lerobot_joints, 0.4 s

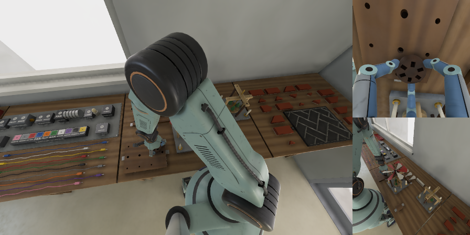R joints -47 38 124 -14 14 80, 266 293 46, 1 1 -100, 94 -34 1, 57, tips 0 -36 146, 31 18 146, -32 19 146. Torso joints 318. Base. Camera 35 200 754, 51 -7 -86, -15 -99 0
{"j1.pos": -46.7, "j2.pos": 38.4, "j3.pos": 124.3, "j4.pos": -13.6, "j5.pos": 14.2, "j6.pos": 79.7, "grip.pos": 40, "thumb_x.pos": 0.0, "thumb_y.pos": -36.3, "thumb_z.pos": 145.7, "index_x.pos": 31.3, "index_y.pos": 18.4, "index_z.pos": 145.6, "middle_x.pos": -32.0, "middle_y.pos": 19.0, "middle_z.pos": 145.8, "t1.pos": 318.5, "forward.pos": 0.0, "left.pos": 0.0, "turn_left.pos": 0.0}

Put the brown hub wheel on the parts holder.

{"j1.pos": -46.6, "j2.pos": 40.0, "j3.pos": 123.8, "j4.pos": -14.8, "j5.pos": 13.1, "j6.pos": 80.9, "grip.pos": 30, "thumb_x.pos": 0.0, "thumb_y.pos": -15.8, "thumb_z.pos": 139.1, "index_x.pos": 5.8, "index_y.pos": 3.5, "index_z.pos": 135.0, "middle_x.pos": -5.5, "middle_y.pos": 3.9, "middle_z.pos": 135.3, "t1.pos": 318.3, "forward.pos": -0.2, "left.pos": 0.0, "turn_left.pos": 0.0}
